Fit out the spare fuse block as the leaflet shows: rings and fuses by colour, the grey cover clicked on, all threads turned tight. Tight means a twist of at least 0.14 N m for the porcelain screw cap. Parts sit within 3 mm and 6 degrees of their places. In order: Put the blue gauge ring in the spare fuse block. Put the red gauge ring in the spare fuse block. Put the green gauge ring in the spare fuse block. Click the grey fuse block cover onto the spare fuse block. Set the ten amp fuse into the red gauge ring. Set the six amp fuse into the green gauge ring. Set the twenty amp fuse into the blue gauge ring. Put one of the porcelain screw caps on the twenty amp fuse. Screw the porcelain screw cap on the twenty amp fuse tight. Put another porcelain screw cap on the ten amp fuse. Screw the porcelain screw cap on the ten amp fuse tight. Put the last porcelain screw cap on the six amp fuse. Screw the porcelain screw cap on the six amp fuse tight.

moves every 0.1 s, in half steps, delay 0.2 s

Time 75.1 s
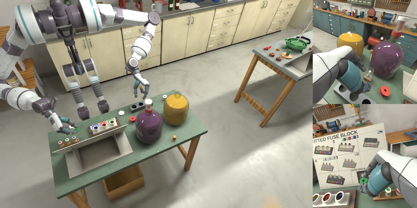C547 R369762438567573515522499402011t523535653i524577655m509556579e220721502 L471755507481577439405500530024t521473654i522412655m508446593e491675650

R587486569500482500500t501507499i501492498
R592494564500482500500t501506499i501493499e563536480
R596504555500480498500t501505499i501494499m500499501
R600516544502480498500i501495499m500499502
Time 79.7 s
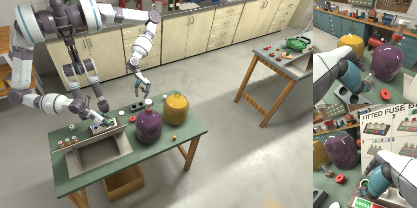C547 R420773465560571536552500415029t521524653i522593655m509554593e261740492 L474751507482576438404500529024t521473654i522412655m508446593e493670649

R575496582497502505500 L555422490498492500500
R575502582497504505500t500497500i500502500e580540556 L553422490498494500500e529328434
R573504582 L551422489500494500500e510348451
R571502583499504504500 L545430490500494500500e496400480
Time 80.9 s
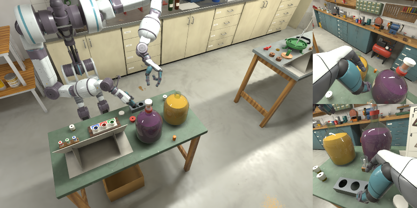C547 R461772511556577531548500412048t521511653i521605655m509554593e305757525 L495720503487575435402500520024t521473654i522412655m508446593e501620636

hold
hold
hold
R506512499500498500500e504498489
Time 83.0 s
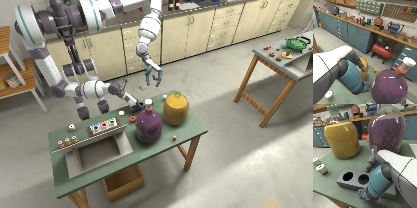C547 R470786515555578531549500413036t521519653i522596655m509554593e312757529 L495720503487575435402500520024t521473654i522412655m508446593e501619636

Rt500499500i500499500
Rt501510499i501490498m500500498
Rt502521497i503479496m500499496
Rt502530494i504472493
Rm500500496
Rt502530493i504471493m500500496
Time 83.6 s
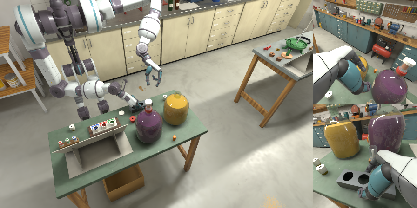C547 R470786515555578531549500413031t521522653i522592654m509554591e312757529 L495720503487575435402500520024t521473654i522412655m508446593e501619636

Rm500500496
Rm500500496
hold
R500488500m500500496
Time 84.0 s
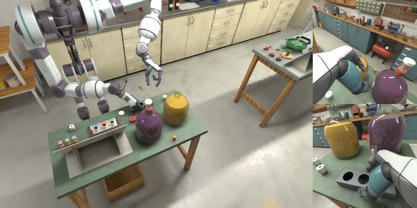C547 R470786515555578531549500413029t521523653i522592654m509553585e312757529 L495720503487575435402500520024t521473654i522412655m508446593e501619636

R500470500
R492452490
R474446475m500501498e482496475
R452448457500502500500e461496461
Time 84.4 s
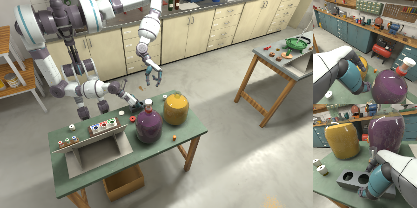C547 R470784515555578531549500413029t521523653i522592654m509553581e312757529 L495720503487575435402500520024t521473654i522412655m508446593e501619636

R432454443
R422462433t503530493m500502499
R419464430500502500500e430492450
R421466429
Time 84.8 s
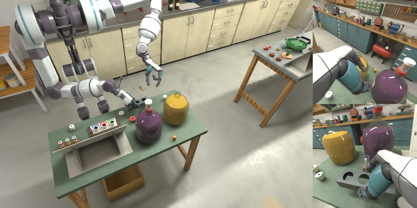C547 R459772506555578530548500412030t521523653i522592654m509555579e301756520 L495720503487575435402500520024t521473654i522412655m508446593e501619636

R419470430
R419472428500502500500
R419478428e422476454
R419484428e419472450
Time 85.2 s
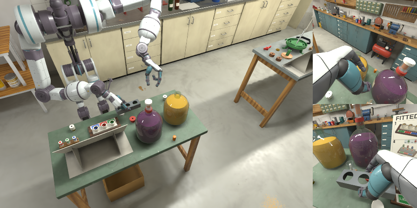C547 R445766493556578529547500412031t521523653i522592654m509556579e290755513 L495720503487575435402500520024t521473654i522412655m508446593e501619636

R418488426500502500500e418468452
R415496429
R416496426
R417502430500502500500
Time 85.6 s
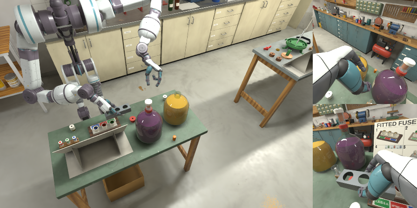C547 R428763478556578529546500411031t521523653i522592654m509556579e274749503 L495720503487575435402500520024t521473654i522412655m508446593e501619636

R422508431e422460470
R437520446
R464532465
R485534487 L500500500
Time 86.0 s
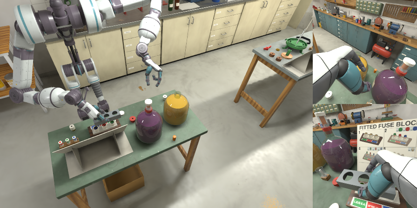C547 R410764461556578528544500410031t521523653i522592654m509556579e254740496 L495720503487575435402500520024t521473654i522412655m508446593e501619636

R497520497
R500504502500502500500
hold
R500500500
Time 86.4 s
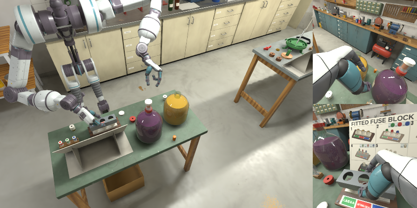C547 R406769459557578528544500410031t521523653i522592654m509556579e252740497 L495720503487575435402500520024t521473654i522412655m508446593e501619636

R500508498500498502500
R502520498502498502500
R502534498502498502500
R500542500
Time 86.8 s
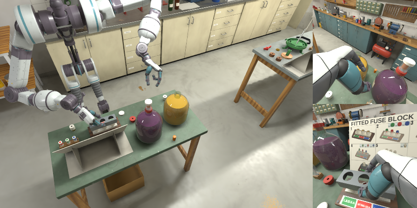C547 R406769459556578528544500410031t521523653i522592654m509556579e252740497 L495720503487575435402500520024t521473654i522412655m508446593e501619636

R498540500
R498534502
R500522502
R500512500
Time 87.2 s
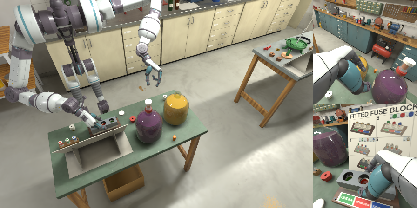C547 R406777458555578529545502411031t521523653i522592654m509556579e253741498 L495720503487575435402500520024t521473654i522412655m508446593e501619636

hold
hold
hold
R500502502
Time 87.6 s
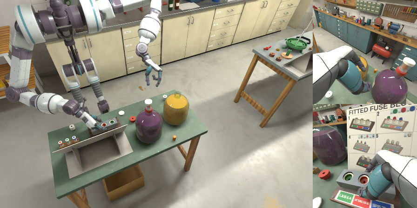C547 R406780459556578529545501411031t521523653i522592654m509556579e253741499 L495720503487575435402500520024t521473654i522412655m508446593e501619636

R500504502500498502500
R500508502
R500510498
R500516500
R500516500
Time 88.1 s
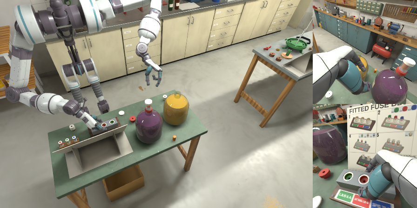C547 R407781459555578530546502411031t521523653i522592654m509556579e253741498 L495720503487575435402500520024t521473654i522412655m508446593e501619636

R498518500
R498524500
hold
hold
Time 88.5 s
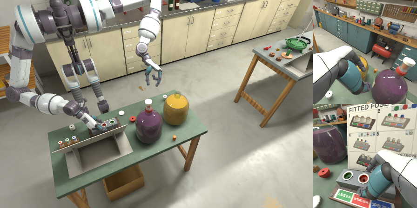C547 R407782459555578530546501411031t522523653i522592654m509556579e253741499 L495720503487575435402500520024t521473654i522412655m508446593e501619636

R500514500e500500500
R500506500e500498498
R500498500e500500498
R500492500
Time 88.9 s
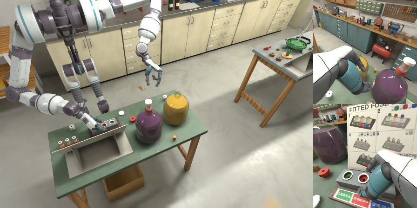C547 R406783459555578530546501411031t522523653i522592654m509556579e253741498 L495720503487575435402500520024t521473654i522412655m508446593e501620637

R500490500
hold
hold
hold
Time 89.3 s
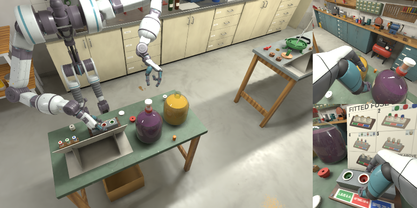C547 R407782459555578530546502411031t521523653i522592655m509556579e253741498 L495720503487575435402500520024t521473654i522412655m508446593e501619636

R500496500t503522495i503477495
R500500500t501508499i501492499
R498500500t501500500i500501500
Rt501500500
R498500500500500500500i500501500
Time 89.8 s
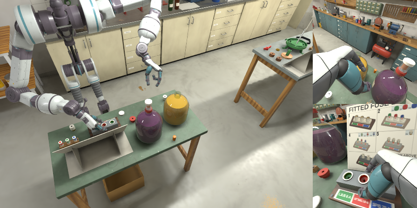C547 R407782459555578530546502411033t520521653i522593655m509556579e253741499 L495719503487575435402500520024t521473654i522412655m508446593e501619636

Rt500499500
Rt500498500i500503500
R500500500t500494500i500507500m500499504
Rt501492500i500509500m500498509
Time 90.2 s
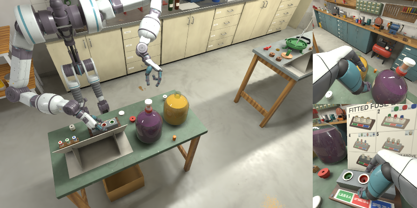C547 R407782459555578529545501411035t520520653i521594655m509556579e253741499 L495720503487575435402500520024t521473654i522412655m508446593e501619636

Rt501494500i500506500m500498509
Rm500500507
Rm500500505
R500496500t500504500i500498500m500500504
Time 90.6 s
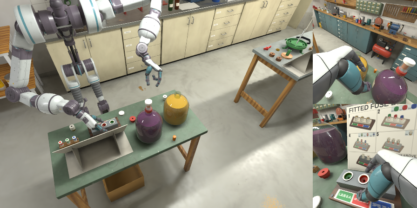C547 R407782459555578530546502411045t521513653i521603655m509554588e253741499 L495720503487575435402500520024t521473654i522412655m508446593e501619636

R498476500t500507500i500495500
R494454499t500510500i500492500
R469442490500508498500t500511500i500490500
R440450478500516498500t500510500i501490500e449480511
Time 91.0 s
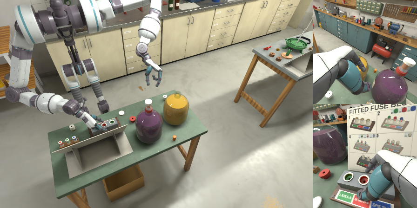C547 R406779459555578529545502411039t522517653i521599655m509554592e253741498 L495720503487575435402500520024t521473654i522412655m508446593e501619636

R413468468500522498500t500505499i501493499m500500499
R397482461500526498500t500498500i500499500m500500501
R391494462500528498500t500499500i500499500
R391494460500528498500t500503500i500496500m499500500
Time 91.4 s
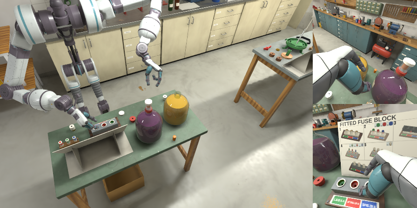C547 R390770452560577521532501405024t522527653i522589654m509554592e240736503 L495720503487575435402500520024t521473654i522412655m508446593e501619637

R393496458500528498500t501515497i502485497m500500497e431474552
R391496458500530498500t500502500i500499500m500501500e435472551
R391496460500530498500i499505501m500500501e442474554
R391496458498530500500m500500502e448476554
